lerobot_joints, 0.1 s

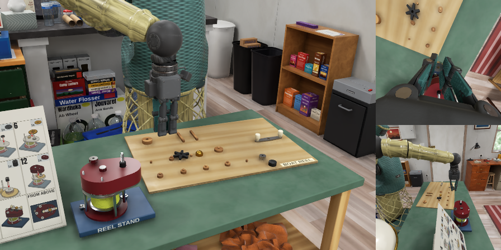R joints 116 16 60 81 -61 -74 -60, 837 23 198, 0 0 -100, 91 41 0, 16. Torso joints 552. Camera 1755 49 631, -91 3 -42, 3 100 2
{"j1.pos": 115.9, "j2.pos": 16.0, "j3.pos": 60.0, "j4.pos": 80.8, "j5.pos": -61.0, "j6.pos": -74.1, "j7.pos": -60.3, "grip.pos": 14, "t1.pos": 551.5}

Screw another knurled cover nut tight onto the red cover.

{"j1.pos": 114.6, "j2.pos": 18.6, "j3.pos": 61.3, "j4.pos": 77.2, "j5.pos": -62.2, "j6.pos": -77.1, "j7.pos": -77.4, "grip.pos": 7, "t1.pos": 551.6}
